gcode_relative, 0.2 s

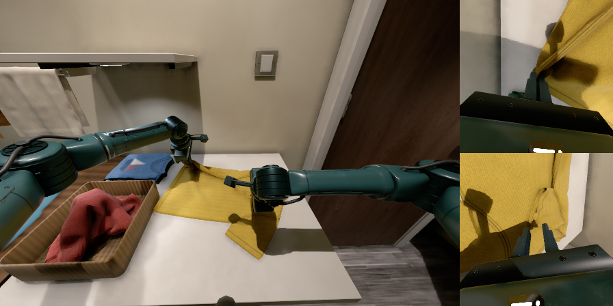R 478 -91 53, 63 0 -77, 77 2 63, 25. L 676 165 46, 40 0 -92, -92 1 -40, 3. Base. Head -1 31. Camera 119 -2 426, 85 -2 -52, -2 -100 0

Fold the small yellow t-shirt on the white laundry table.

T1 G91 G1 X-5.2 Y14.3 Z9.0 A-2.4 B1.5 C6.0 S18.2
T2 G91 G1 X0.0 Y0.0 Z0.0 A0.0 B0.0 C0.0 S2.5
